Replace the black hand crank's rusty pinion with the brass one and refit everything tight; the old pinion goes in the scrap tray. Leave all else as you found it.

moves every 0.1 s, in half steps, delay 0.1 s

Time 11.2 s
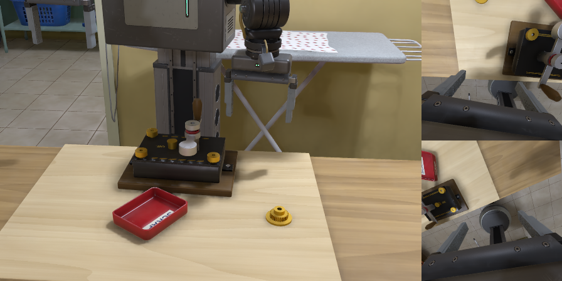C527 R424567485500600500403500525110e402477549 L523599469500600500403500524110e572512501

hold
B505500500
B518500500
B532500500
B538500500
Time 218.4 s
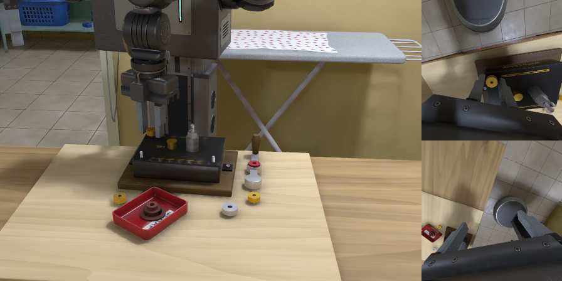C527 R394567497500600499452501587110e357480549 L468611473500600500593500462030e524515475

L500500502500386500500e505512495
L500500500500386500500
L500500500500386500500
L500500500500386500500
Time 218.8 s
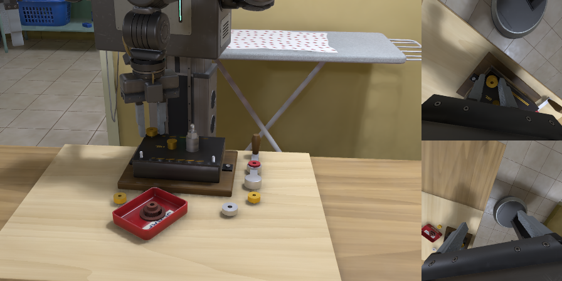C527 R394567497500600499452501587110e357479549 L468611473499600500589500545030e525518474

L500500500500388500500e500500500
L500500500500386498500e495486505
L500498502500388498500
L500498502500386500500e499508498
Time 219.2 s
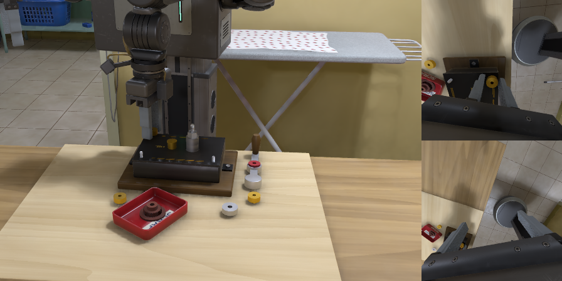C527 R394567497500600499452501587110e357480549 L468611473500600500526500597030e525519474

L500500500500386500500e502500499
L502502499500386500500e497490503
L500500500500386500500
L500498502500394500470
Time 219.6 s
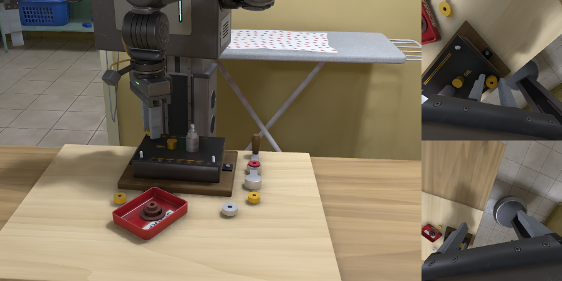C527 R394567497500600499452501587110e357479549 L468611473500600500445500583030e525519474

L500500500500434500500
L500502500500474500500
hold
hold
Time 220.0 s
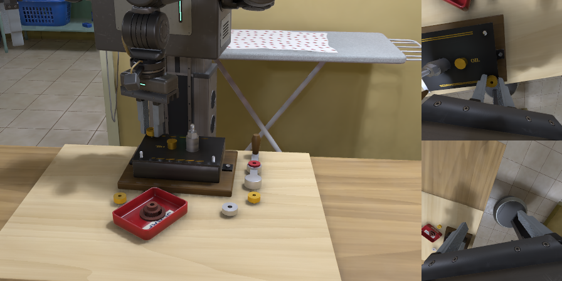C527 R394567497500600499452501587110e357480549 L468611473500600500411500545023e525521473

hold
L500502500500550500500e499488504
L500502500500596500500
L500502500500614500500
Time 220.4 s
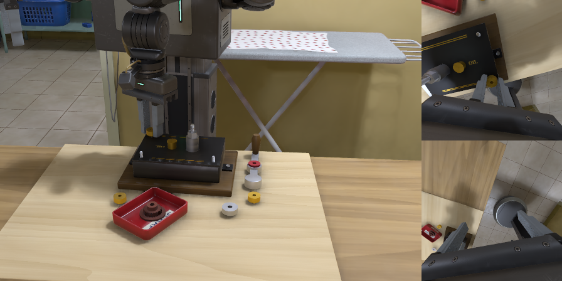C527 R394567497500600499452501587110e357480549 L468611473500600500424501565023e525520473

L500502500500614500500e497484505
L500502500500614500500
L500502500500614500500
L500502500500616500500e497486505
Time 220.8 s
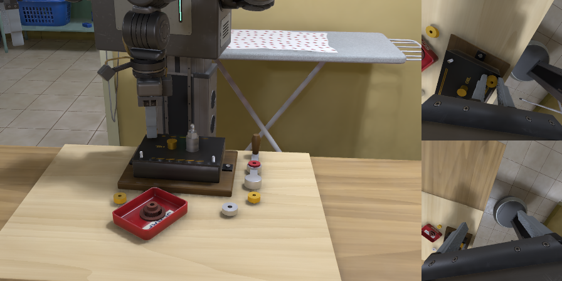C527 R394567497500600499452501587110e357479549 L468611473500600499498501600023e524516475

L500502500500614500500
L500502500500614500500e494482507
L500502500500614500500
L500502500500614500500
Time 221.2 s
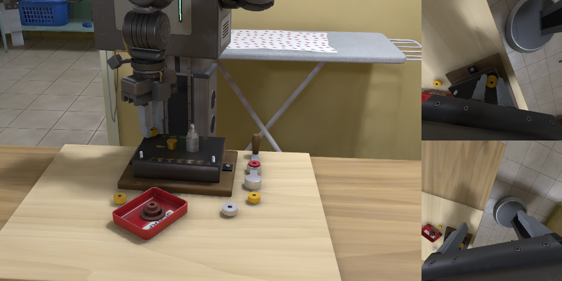C527 R394567497500600499452501587110e357479549 L468611473500600500574501567023e523513476

L500502500500614500500e492484508
L500502500500614500500
L500502500500614500500
L500502500500614500500e490484508
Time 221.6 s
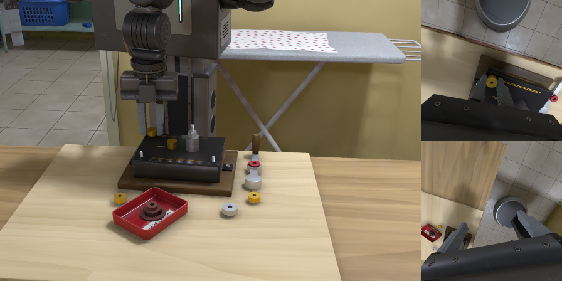C527 R394567497500600499452501587110e357480549 L468611473500600500599500489023e522510478

L500500500500614500500
L500502500500614500500
L500502500500614500500
L500500500500614500500e498498501
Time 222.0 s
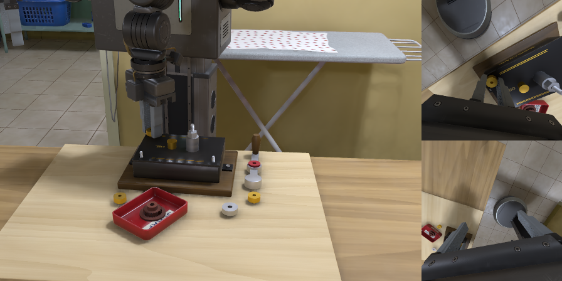C527 R394567497500600499452501587110e357479548 L468611473500600500558500418023e520507479

L500500500500614500500
L500500500500614500500
L500502500500614500500e499504498
L500500500500616500500
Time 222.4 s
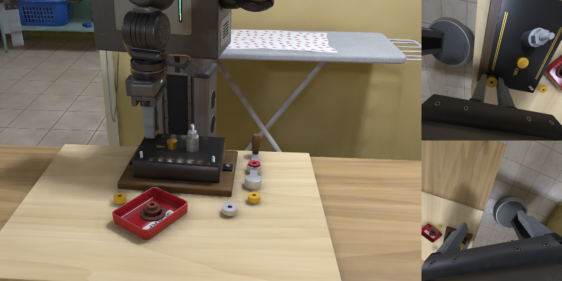C527 R394567497500600499452501587110e357479549 L468611473500600500477500403023e519505480

L500500500500614500500
L500500500500614500500e500504498
L500500500500614500500
L500500500500614500500
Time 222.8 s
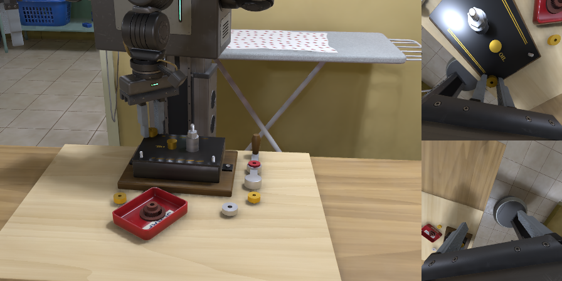C527 R394567497500600499452501587110e357479548 L468611473500600500411500454023e519506480

L500500500500606500510
L500500500500568500507
hold
L500500500500504500500
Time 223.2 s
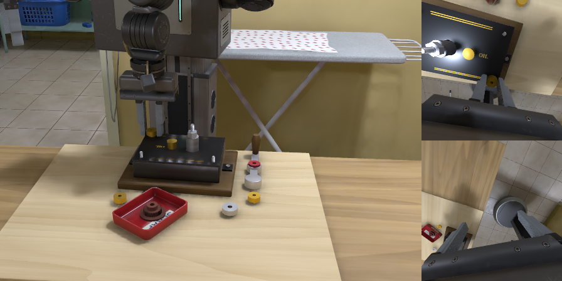C527 R394567497500600499452501587110e357479548 L468611473500600500401500513030e518504480

L500500500500492500500
L500500502500452500500
L500500502500410500500
L500500500500390500500
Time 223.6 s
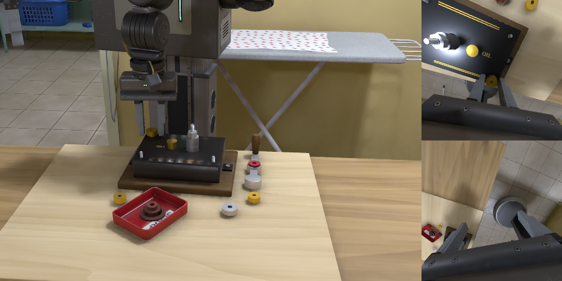C527 R394567497500600499452501587110e357479548 L468611473500600500401500489030e518505480

L500500500500386500500
L500500500500386500500e508514494
L500500500500386500500
L500500500500388500500
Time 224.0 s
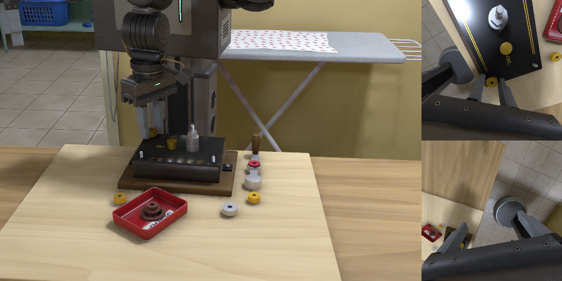C527 R394567497500600499452501587110e357479549 L468611473500600500442501418030e520509478

L500500500500388500500
L500500500500386500500e506514493
L500500500500386500500
L500500500500386498500
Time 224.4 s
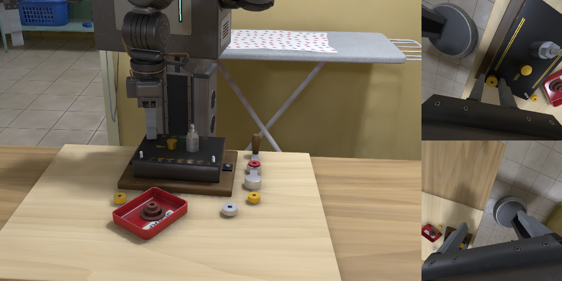C527 R394567497500600499452501587110e357479549 L468611473500600501522501403030e522512476

L500500500500386500500
L500500500498386500500e505512495
L502500500500386500500
L500500500500386500500
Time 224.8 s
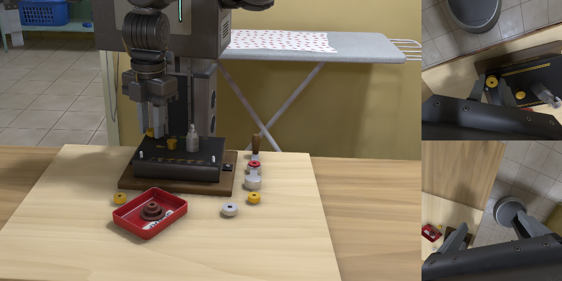C527 R394567497500600499452501587110e357479549 L468611473500600500588500452030e524516475

L500500500500386500500e501512496
L500500502500386498500
L500500502500386500500
L500500500500386500500
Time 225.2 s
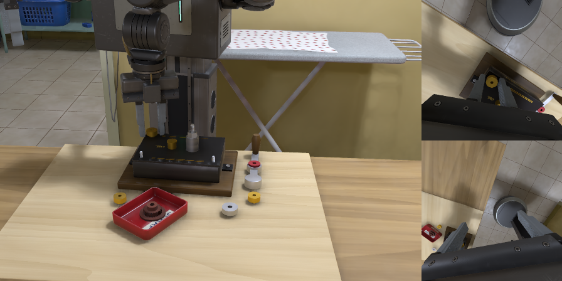C527 R394567497500600499452501587110e357479549 L468611473500600500594500535030e525519474

L500500500500388500500e498494501
L500500500500386500500e495486505
L500498500500386500500
L500500500500386500500e500508498
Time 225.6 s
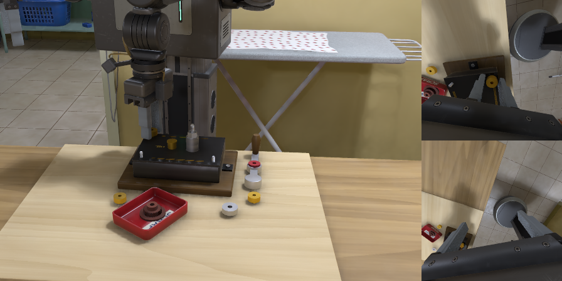C527 R394567497500600499452501587110e357479549 L468611473500600500536501593030e525519474

L500500500500386500500e497490503
L500500500500386500500
L500498500500386500500e500504498
L500500500500386500500
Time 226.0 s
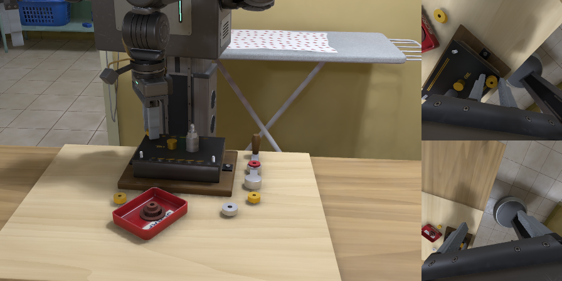C527 R394567497500600499452501587110e357480549 L468611473500600499454501589030e525519474

L500500500500394500470
L502502500502434500500
L500500500500476500500
L500500502500496500500
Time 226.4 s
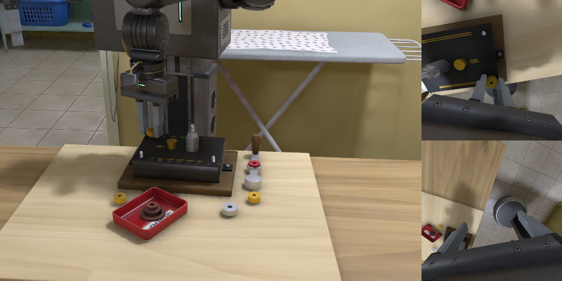C527 R394567497500600499452501587110e357479549 L468611473500600500411500546022e525522473

L500500502
hold
hold
L500500502500548500500e497488503
L500500502500594500500
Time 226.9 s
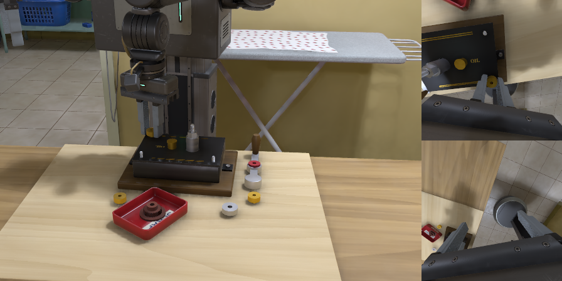C527 R394567497500600499452501587110e357479549 L468611473500600500411500546021e525522473

L500500502500612500500
L500500502500614500500e499484506
L500500500500616500500
L500500500500616500500
